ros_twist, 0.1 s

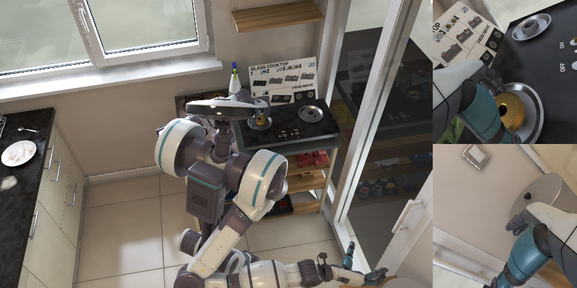R 83 -616 250, 95 -27 -17, -29 -95 -12, 119, tips 21 -14 152, 30 130 154, 6 130 155. L 723 155 102, 0 0 -100, -96 26 1, 92, tips 21 -1 153, 30 -113 155, 6 -114 155. Base. Camera -701 -526 1660, 54 39 -74, 51 -86 -8

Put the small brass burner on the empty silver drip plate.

right_twist: {linear: {x: 0.000, y: 0.000, z: 0.000}, angular: {x: 0.00, y: 0.00, z: 0.00}}
right_gripper: {position: 0.119}
right_thumb: {thumb_x: 0.000, thumb_y: 0.000, thumb_z: 0.000}
right_index: {index_x: 0.000, index_y: 0.000, index_z: 0.000}
right_middle: {middle_x: 0.000, middle_y: 0.000, middle_z: 0.000}
left_twist: {linear: {x: -0.004, y: 0.010, z: 0.030}, angular: {x: 0.00, y: 0.00, z: 0.00}}
left_gripper: {position: 0.090}
left_thumb: {thumb_x: 0.000, thumb_y: 0.000, thumb_z: 0.000}
left_index: {index_x: 0.001, index_y: 0.013, index_z: 0.000}
left_middle: {middle_x: -0.001, middle_y: 0.023, middle_z: 0.000}
cmd_vel: {linear: {x: 0.000, y: 0.000}, angular: {z: 0.00}}
